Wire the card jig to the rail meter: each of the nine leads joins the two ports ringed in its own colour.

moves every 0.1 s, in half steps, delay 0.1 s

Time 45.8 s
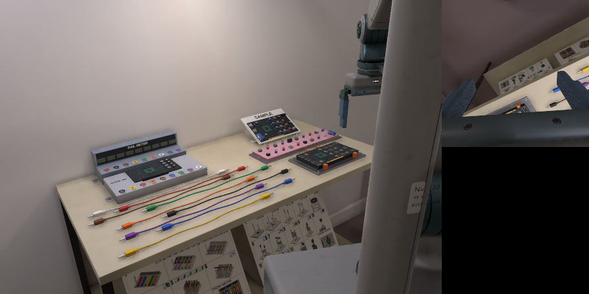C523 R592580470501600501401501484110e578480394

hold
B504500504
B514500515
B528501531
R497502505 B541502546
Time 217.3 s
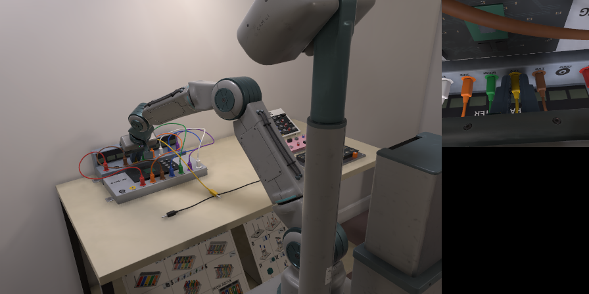C523 R420628537467580550417500444011e509556460

R501500498
hold
hold
R501500498498500499511
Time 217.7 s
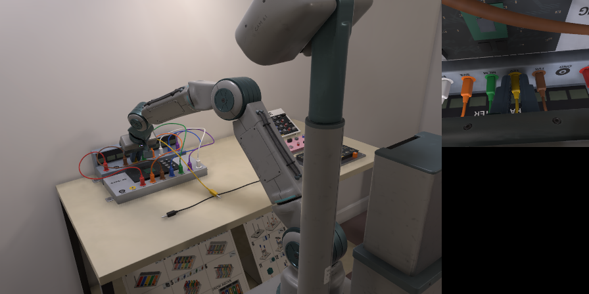C523 R420628537467581549417500444011e509557460

hold
hold
hold
R505488496498500499500
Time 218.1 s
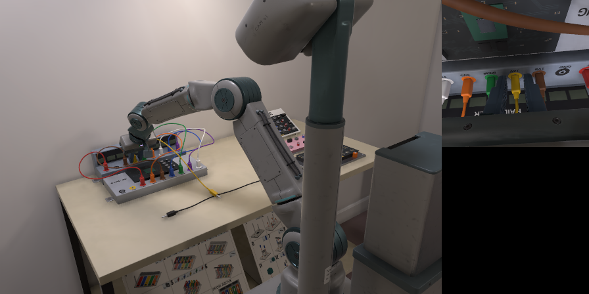C523 R421628537468582548417500444022e509557460

R511466485496498495500
R515438478489496491500
R516416477478492485500
R531416470471490481500
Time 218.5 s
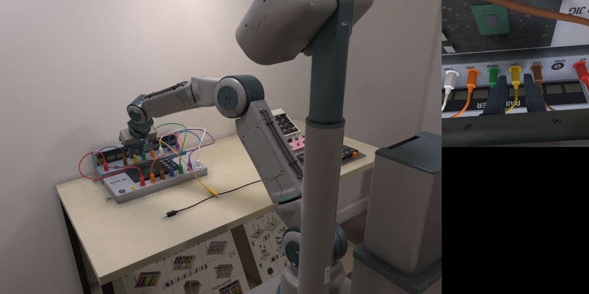C523 R422621534470584545418501443022e511555459

R558434459469488478500
R580454449469488478500
R593476443470488476500
R599494439470490476500
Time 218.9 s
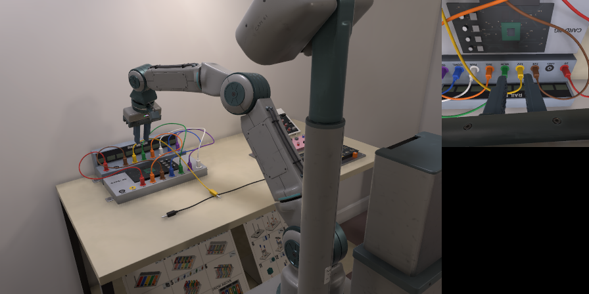C523 R433606526481595524422500437022e516554461

R601504440471490474500
R603512441469490473500
R601518440470488471500
R598528441472488472500
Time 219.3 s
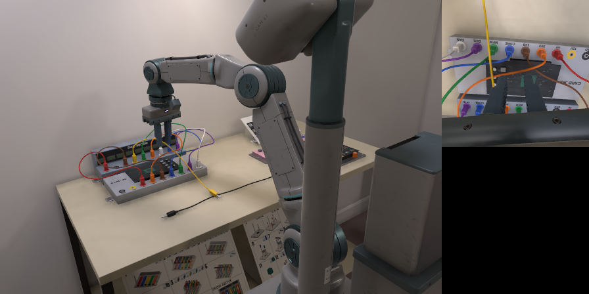C523 R455606513498600502428500431022e524549457

R597536443472490472500
R595544446473490471500e524492495
R592548449474488469500
R579554455476490473500
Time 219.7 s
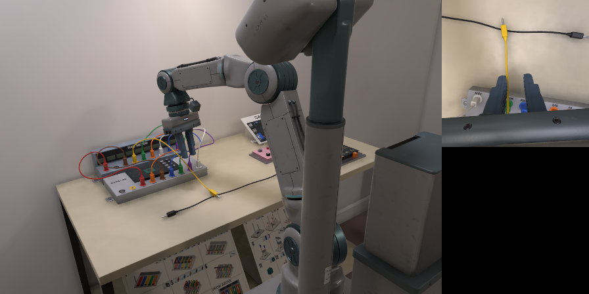C523 R475614502518597483433499425022e530546454

R556558467479492476500
R533548482485494482500
R513526494
R504506498499500497500
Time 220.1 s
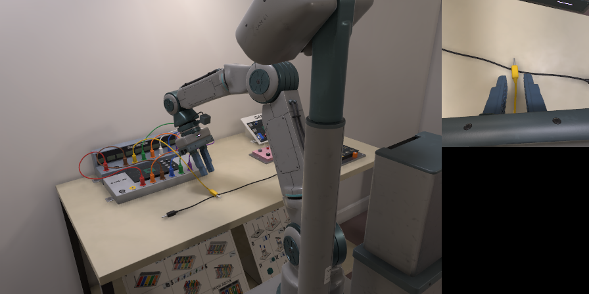C523 R487625495536589471438499421022e530547456

hold
hold
R507524495498500499500
R514548492
